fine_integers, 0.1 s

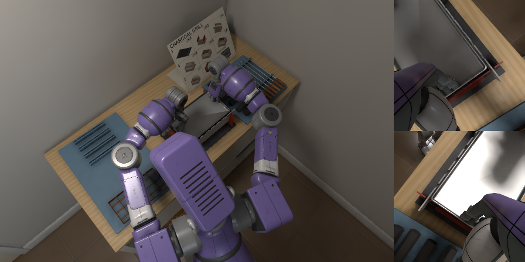R 612 -334 196, 24 -64 -73, -23 69 -68, 96, tips 16 -12 123, 21 107 124, 5 107 125, -12 105 121. L 500 -15 193, -19 64 -74, -25 70 67, 96, tips 15 12 123, 21 -107 124, 4 -107 125, -12 -107 121. Base. Camera -17 101 1222, 42 -19 -89, -40 -92 1
61169,-33383,19566,-4647,27641,-10836,9600,1554,-1232,12299,2146,10685,12366,459,10690,12499,-1200,10549,12120,49993,-1490,19282,4612,-28112,-10797,9600,1500,1237,12290,2085,-10666,12375,395,-10697,12480,-1223,-10686,12132,0,0,0

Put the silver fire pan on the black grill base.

61259,-34484,18026,-4361,27456,-11328,8911,1555,-1252,12318,2145,10586,12366,490,8114,12669,-1201,10453,12220,49765,-548,17643,4645,-27815,-11317,8951,1502,1189,12317,2022,-9185,12710,485,-8825,12734,-1225,-10660,12115,-1,-3,0
